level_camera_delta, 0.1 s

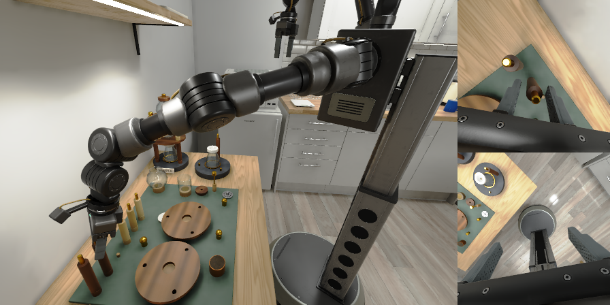R 241 35 995, 0 100 0, 61 0 79, 110. L -327 481 354, -24 95 -18, -59 0 81, 42. Base. Camera 1361, 2 47 88, 100 -3 0

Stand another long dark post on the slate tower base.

R500500500 L501502501500500500473 B500500500
